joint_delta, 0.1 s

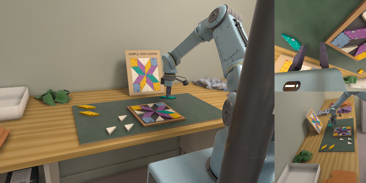R joints 32 53 33 88 -50 59 -51, 626 -121 62, -1 1 -100, -74 67 1, 39. Torso joints 434. Base. Camera -214 424 405, 87 -37 -32, -38 -92 4

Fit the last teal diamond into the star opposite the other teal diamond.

R490548491386491559420500 B500500500
